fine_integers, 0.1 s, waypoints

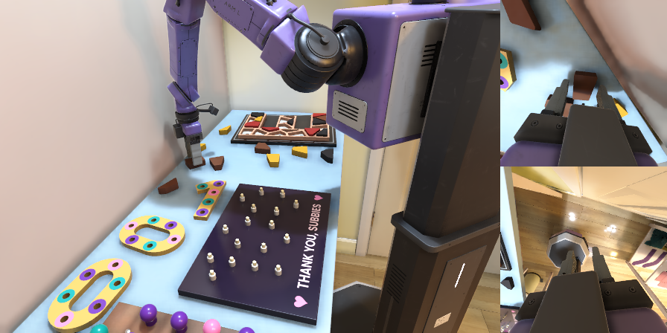R 352 -349 143, 0 0 -100, -21 -98 0, 33. L 430 436 30, 0 0 -100, 100 7 0, 55. Base. Camera -458 569 473, 82 -29 -49, -37 -93 -6
35250,-34936,14294,31213,-3326,62,3280,43005,43621,3033,-21459,-22932,32,5489,0,0,0

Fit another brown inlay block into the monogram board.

35277,-34944,14283,31269,-3332,61,3280,43030,43629,2324,-21390,-23006,22,1489,3,0,-10
